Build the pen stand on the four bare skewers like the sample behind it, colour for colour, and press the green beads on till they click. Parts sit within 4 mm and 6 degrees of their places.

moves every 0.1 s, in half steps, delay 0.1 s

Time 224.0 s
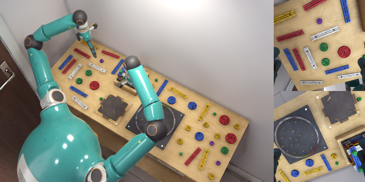C561 R485837439500600499442500582126t500425646i512574647m488574647e509795371 L422847516501600500558499418126t500575645i512426647m488426647e356824505

hold
B500498502
B501494508
B503488515
B505482522
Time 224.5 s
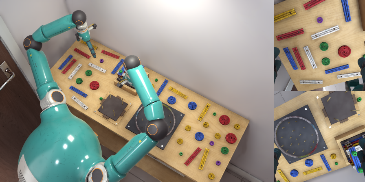C561 R485837440500600499440501580126t500425646i512574647m488574647e511795372 L420847514501600500560499420126t500575645i512426647m488426647e355824502

B506477529
B507473534
B507469538
B508467541
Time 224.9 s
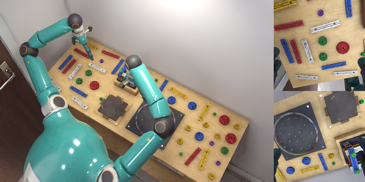C561 R487837440500600499433501574126t500425646i512574647m488574647e519795375 L415847508501600500567499426126t500575645i512426647m488426647e351824489

B509466543
B509466543
B509467542
B508469540
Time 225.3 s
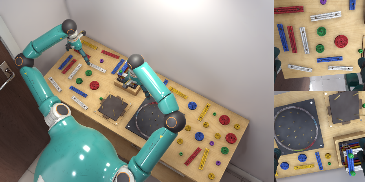C561 R490837442500600499423501564126t500425646i512574647m488574647e530795381 L409847499501600500577499436126t500575645i512426647m488426647e348823472

B507472536
B506475531
B505480525
B503486518
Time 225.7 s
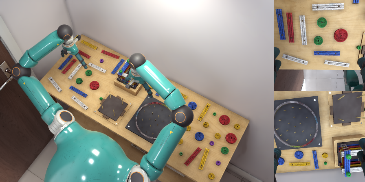C561 R491837443500600499417500556126t500425646i512574647m488574647e537795387 L405847492501600500583500444126t500575645i512426647m488426647e347823459

B502492510
hold
hold
hold
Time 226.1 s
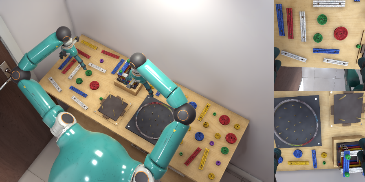C561 R491837443500600499417501555126t500425646i512574647m488574647e538795388 L405847491501600500583499445126t500575645i512426647m488426647e348824457

hold
hold
R504504503t500506500i500494500m500494500 L500494500500498500500t500494500i500506500m500506500e502494499
R505508504t500512500i500488500m500488500 L500490500500496500500t500488500i500512500m500512500e504488498
